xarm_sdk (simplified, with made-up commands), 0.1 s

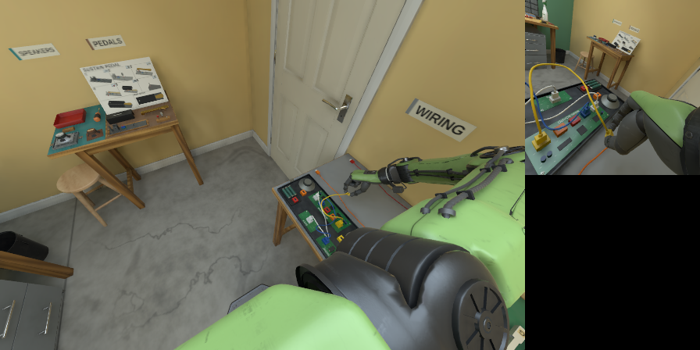R 296 -557 90, -2 22 -98, 94 34 5, 3, tips 15 34 124, 16 59 125, 7 45 62, -10 43 56. Base. Head -29 52. Camera 117 -37 720, 55 -30 -78, -48 -88 0
arm.set_servo_cartesian([296.2, -557.1, 89.8, 176.9, -12.4, 110.5])
arm.set_gripper_position(24)
arm.move_thumb(14.6, 34.3, 123.7)
arm.move_index(15.6, 59.3, 124.8)
arm.move_middle(6.6, 44.8, 62.3)
arm.move_ring(-10.0, 42.7, 55.7)
base.move(0.0, 0.0, 0.0)
head.move(-28.6, 51.5)

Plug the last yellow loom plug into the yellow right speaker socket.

arm.set_servo_cartesian([255.1, -525.7, 97.9, 180.3, -27.0, 107.3])
arm.set_gripper_position(0)
arm.move_thumb(17.6, 57.1, 114.7)
arm.move_index(20.3, 36.5, 114.9)
arm.move_middle(6.6, 44.9, 62.3)
arm.move_ring(-10.0, 42.8, 55.6)
